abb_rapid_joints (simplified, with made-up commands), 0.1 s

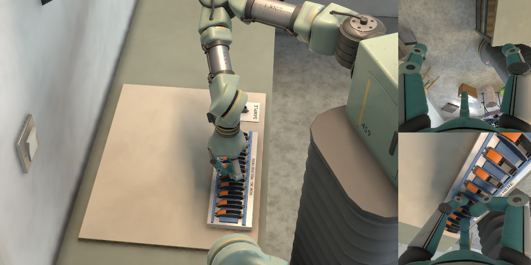R joints 89 57 -121 133 -137 80 82, 332 -262 876, 0 0 -100, -92 40 0, 10, tips 0 -1 148, 16 10 109, -16 10 108. L joints 106 47 -97 92 -117 115 -84, 522 292 1105, 0 0 -100, 0 -100 0, 142, tips 0 82 147, 71 -41 147, -71 -41 147. Torso joints 424. Base. Camera 722 750 2113, -21 -67 -71, -95 31 -1
T_ROB_R: MoveAbsJ [88.9,56.7,-120.9,133.3,-136.7,80.2,82.2], v10, fine, tool0;
T_ROB_R: g_MoveTo 10.0;
T_ROB_R: Set_thumb [0.0,-1.1,147.5];
T_ROB_R: Set_index [16.4,9.5,108.7];
T_ROB_R: Set_middle [-16.2,9.8,108.3];
T_ROB_L: MoveAbsJ [105.9,47.5,-97.3,92.4,-117.4,115.1,-83.6], v10, fine, tool0;
T_ROB_L: g_MoveTo 142.1;
T_ROB_L: Set_thumb [0.0,82.0,146.6];
T_ROB_L: Set_index [71.1,-41.0,146.5];
T_ROB_L: Set_middle [-71.1,-41.0,146.5];
Set_torso [424.5];
Set_base [0.0,0.0,0.0];

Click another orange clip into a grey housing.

T_ROB_R: MoveAbsJ [90.0,58.6,-121.0,134.2,-136.1,80.7,80.9], v80, fine, tool0;
T_ROB_R: g_MoveTo 11.1;
T_ROB_R: Set_thumb [0.0,-2.7,148.7];
T_ROB_R: Set_index [16.0,8.9,108.9];
T_ROB_R: Set_middle [-16.3,9.9,108.8];
T_ROB_L: MoveAbsJ [105.9,47.5,-97.3,92.5,-117.4,115.1,-83.5], v10, fine, tool0;
Set_base [-0.2,0.0,0.0];
